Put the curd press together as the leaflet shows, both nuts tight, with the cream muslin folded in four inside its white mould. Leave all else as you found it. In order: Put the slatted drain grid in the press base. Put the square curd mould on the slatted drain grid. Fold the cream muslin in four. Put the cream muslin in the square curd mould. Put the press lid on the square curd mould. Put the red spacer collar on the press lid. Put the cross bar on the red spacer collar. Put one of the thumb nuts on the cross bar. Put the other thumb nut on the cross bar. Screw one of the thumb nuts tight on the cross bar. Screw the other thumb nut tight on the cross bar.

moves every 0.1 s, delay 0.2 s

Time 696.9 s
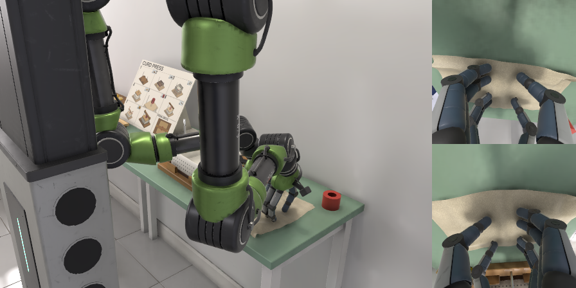C523 R541651492490599508424497435042t500470645i512529647m488529647e498595397 L529651506506599488575504566042t500530645i512471646m488471647e429595479

hold
R500500500t500505500i500495500m500494500 Lt500495500i500505500m500505500
R499501500 L500501499
R499502500t500505500i500495500 L500502499t500495500m500505500
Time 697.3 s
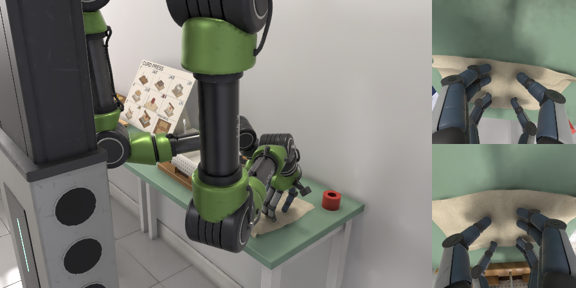C523 R541652492489599508425497434038t500472645i512527647m488527647e498595397 L529651506506599488575503566038t500528645i512473646m488473647e429595479

R499503500t500505500i500495500m500494500 Lt500495500i500505500m500505500
Rt500505500i500495500m500494500 Lm500505500
Rt500505500i500495500m500494500 Lt500495500i500504500m500505500
Rt500505500i500495500m500494500 L499502500t500495500i500504500m500505500
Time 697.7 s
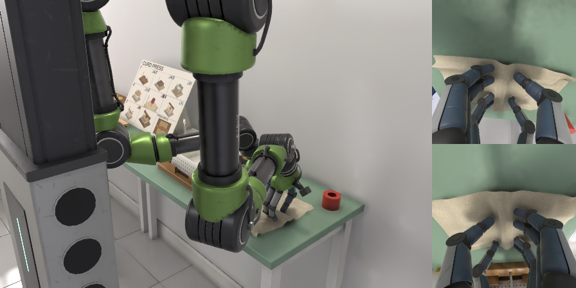C523 R541652492489599508425497434026t500478645i512522646m488520647e498595397 L529652506506599489575503566028t500523645i512478646m488479647e429595479

Rt500504500i500496500m500494499 Li500504500m500505500
Rt500504500i500496500m500494499 Lt500496500i500504500m500505500
R499502498t500504501i500496501m500495500 L499503499t500496501i500504501m500505500
Rt500504500m500496500 Lt500496501i500504501m500505500
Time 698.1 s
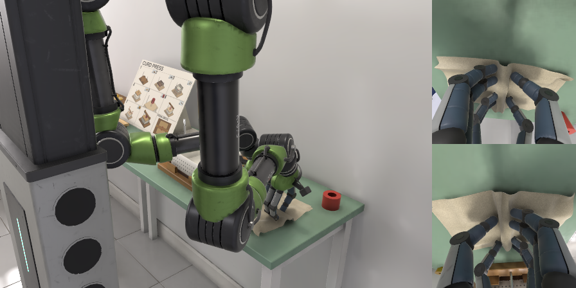C523 R541652492490599508425497434015t500482645i512517646m488513646e498595398 L529652506506599489575503566018t500519645i512482646m488484647e429595479

Rt500505500i500496500m500496500 L498502499t500495500i500504501m500505500
R499503499t500505500i500496500m500495500 Lt500494500i500505500m500505500
Rt500505500i500496500m500495500 Lt500494500i500505500m500506500
Rt500505500i500496501m500495500 Lt500495500i500505500m500506500
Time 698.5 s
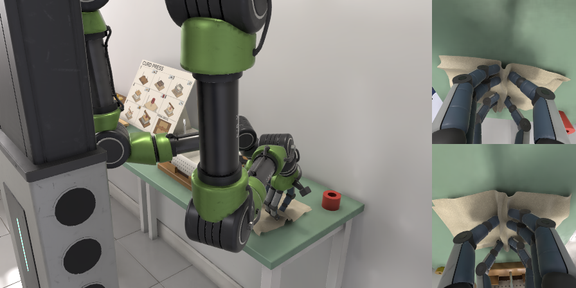C523 R541652492490599508425497434008t500487645i512514646m488510647e498595397 L529651506506599489575503566009t500514646i512486646m488489647e429595479

Rt500506500i500496501m500494500 Lt500494499i500505500m500506499
R499502499t500506499i500496500m500494499 Lt500494499i500505500m500506499
Rt500506499i500495500m500494499 Lt500494499i500505500m500506499
Rt500502499i500495500 Lt500499499i500505500m500506499
